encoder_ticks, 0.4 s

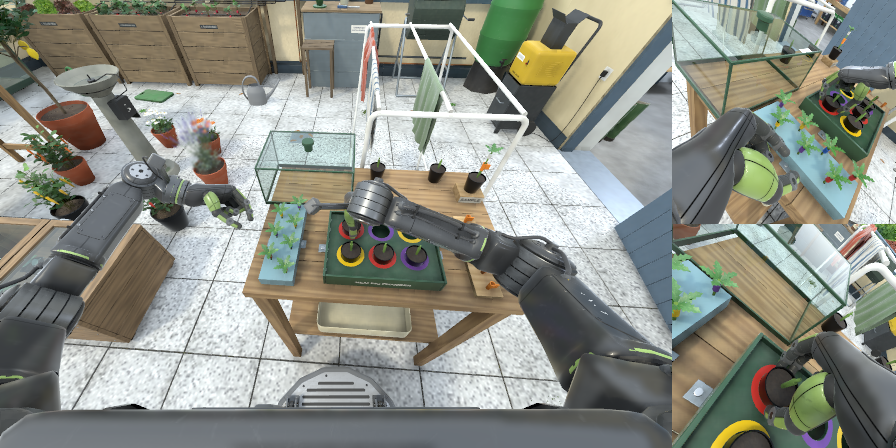R joints 55 24 -68 108 26 -92 68, 489 -41 50, 0 0 -100, 100 2 0, 43, tips 15 17 124, 24 75 125, 6 75 125, -10 42 56, -22 42 51. L joints 42 46 -34 71 114 -83 -5, 474 227 89, -55 -65 -53, -81 57 14, 10, tips 15 -29 124, 16 -64 125, 6 -43 75, -10 -40 66, -21 -39 60. Torso joints 426. Base. Head 0 52. Camera 99 2 549, 62 0 -78, 0 -100 0
2675,2317,1275,3281,2339,1000,2823,43,15,17,124,24,75,125,6,75,125,-10,42,56,-22,42,51,2527,2577,1657,2856,3343,1109,1990,10,15,-29,124,16,-64,125,6,-43,75,-10,-40,66,-21,-39,60,426,0,0,2048,2047,2634

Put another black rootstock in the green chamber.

2675,2317,1275,3281,2339,1001,2823,60,14,9,124,24,84,125,6,85,125,-10,40,59,-22,40,54,2527,2577,1657,2856,3343,1109,1990,10,15,-29,124,15,-64,125,6,-44,75,-10,-40,66,-21,-39,60,426,0,0,2048,2048,2633
